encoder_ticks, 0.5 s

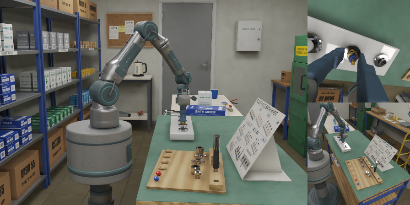R joints -36 33 110 -12 44 -137, 449 260 84, 1 -18 -98, 3 -98 18, 39. Torso joints 175. Base. Camera 395 -1672 528, -6 98 -17, 100 6 0
1638,2419,3295,1911,2549,492,39,175,0,0,2048

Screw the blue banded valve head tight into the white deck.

1632,2422,3292,1908,2547,496,0,175,0,0,2048
